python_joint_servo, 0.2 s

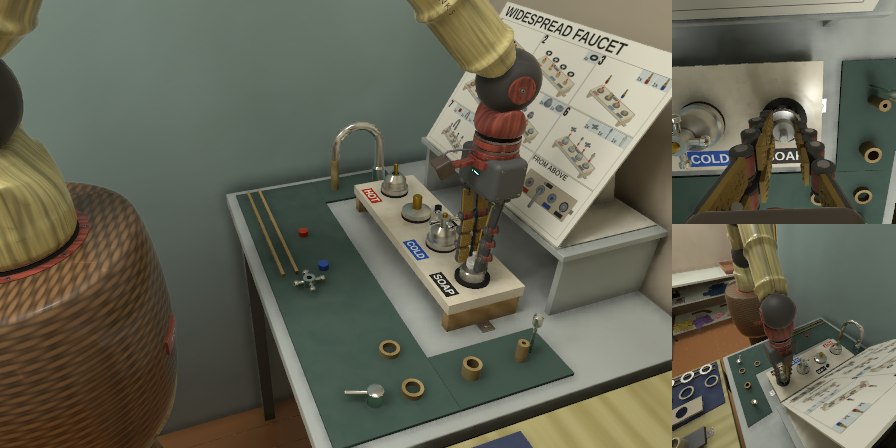R joints -4 32 31 74 0 44 -9, 679 47 99, -2 -1 -100, 24 -97 0, 21. Torso joints 253. Camera 398 -597 599, 8 83 -55, 100 -10 -1
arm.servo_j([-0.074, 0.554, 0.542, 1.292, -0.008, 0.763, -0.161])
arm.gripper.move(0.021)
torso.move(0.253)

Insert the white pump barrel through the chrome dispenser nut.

arm.servo_j([-0.074, 0.558, 0.547, 1.293, -0.008, 0.753, -0.161])
arm.gripper.move(0.017)
